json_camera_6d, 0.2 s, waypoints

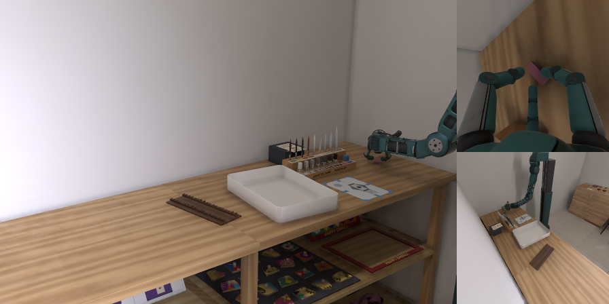R 662 13 2326, 20 49 85, -20 87 -45, 34, tips 0 -25 153, 22 13 153, -22 13 152. Base. Camera 747, 0 -95 -30
{"arm": {"position": [0.662, 0.013, 2.326], "rotation": [0.960, 0.082, -0.269, -0.201, 0.869, -0.452], "gripper": 0.034, "thumb": [0.000, -0.025, 0.153], "index": [0.022, 0.013, 0.153], "middle": [-0.022, 0.013, 0.152]}, "base": [0.000, 0.000, 0.000]}

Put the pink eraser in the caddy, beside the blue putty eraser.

{"arm": {"position": [0.662, 0.021, 2.327], "rotation": [0.958, 0.089, -0.274, -0.210, 0.868, -0.450], "gripper": 0.035, "thumb": [0.000, -0.026, 0.153], "index": [0.022, 0.013, 0.153], "middle": [-0.022, 0.013, 0.153]}, "base": [0.000, 0.000, 0.000]}
